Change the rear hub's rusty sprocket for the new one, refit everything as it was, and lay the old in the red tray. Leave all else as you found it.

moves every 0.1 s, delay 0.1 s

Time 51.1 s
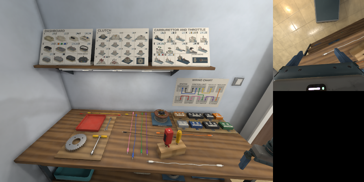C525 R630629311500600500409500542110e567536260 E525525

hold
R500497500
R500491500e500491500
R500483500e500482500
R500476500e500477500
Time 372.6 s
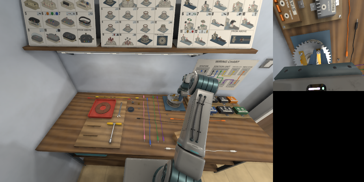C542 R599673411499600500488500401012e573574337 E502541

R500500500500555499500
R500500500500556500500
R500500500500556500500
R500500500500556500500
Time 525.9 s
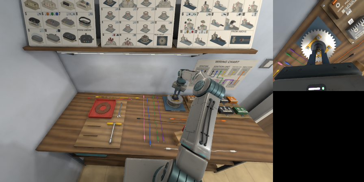C542 R591666419500600500570500429018e581579336 E502541

R500500500500548499500e493498502
R500501500500551499500
R500501500500551500500
R500501500500551500500
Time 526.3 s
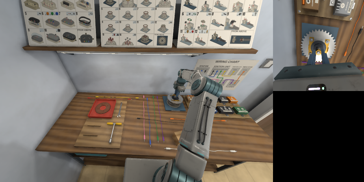C542 R591665419500600500508500400018e578578337 E502541

R500501500500552499500
R500500499500552499500
R500500499500551499500
R500500499500551500500
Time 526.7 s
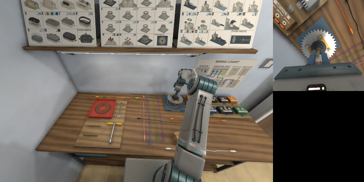C542 R591665419500600500444500417018e573576338 E502541

R500501499500552500500
R500500499500552499500
R500500499500551499500
R500500499500551500500
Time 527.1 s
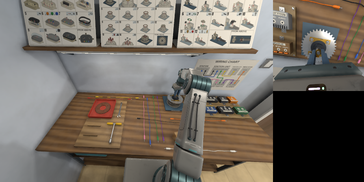C542 R591666419500600500401500488018e569576340 E502541

R500500499500552500500
R500500499500552500500
R500500499500551499500
R500500499500551499500
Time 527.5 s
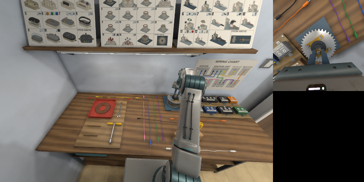C542 R591666419500600500420500560018e564576341 E502541

R499500499500552500500
R499500499500552500500
R499500499500551500500
R499500499500551500500
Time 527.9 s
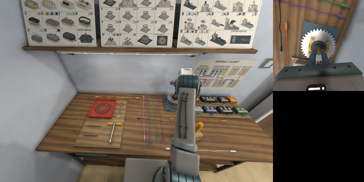C542 R591666419500600500484500599018e559576343 E502541

R500500499500552499500
R500500500500552499500
R500500500500548500500
R500500500500531500500
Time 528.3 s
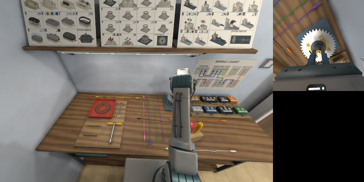C542 R591666419500600500555500584018e554578345 E502541

R500500500500513500500
hold
hold
R500500500500501500510
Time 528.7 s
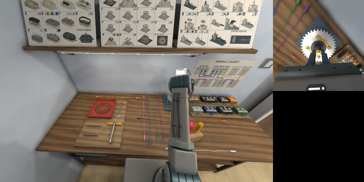C542 R591666419500600500569500572019e553578346 E502541

hold
hold
hold
R500499500
R500493500
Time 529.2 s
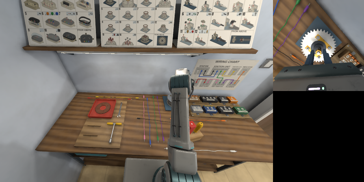C542 R591666419500600500570500572029e553578346 E502541

R499484499500499500540
R498474493500494500540
R496468486500489500540
R492467476500485500500
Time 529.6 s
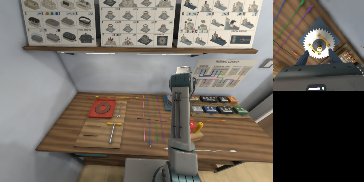C542 R591658417500600500565500576080e552575344 E502541

R488470467500483500500
R485474461500483500500
R485478458499483500500
R486484460499484500500
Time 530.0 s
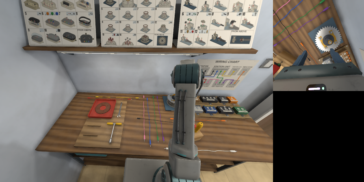C542 R586646403500600501545499589080e548558332 E502541

R487489465499487500500
R491493474499490500500
R494495483500494501500
R497498492500497501500
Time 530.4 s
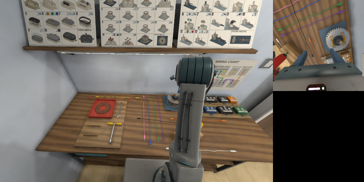C542 R581641390501600500528499596080e545546319 E502541

hold
hold
R500500500
hold
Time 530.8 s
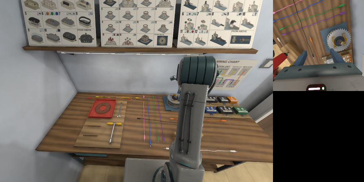C542 R581641388500600500527500596080e545545317 E502541

hold
hold
hold
hold
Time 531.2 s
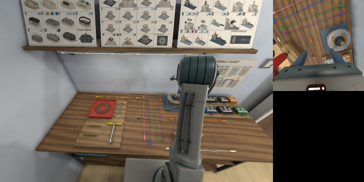C542 R581641388500600500527500596080e545545317 E502541

hold
hold
hold
hold
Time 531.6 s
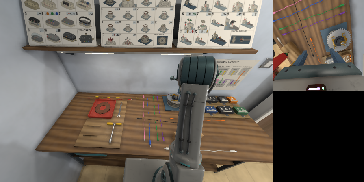C542 R581641388500600500527500596080e545545317 E502541

done
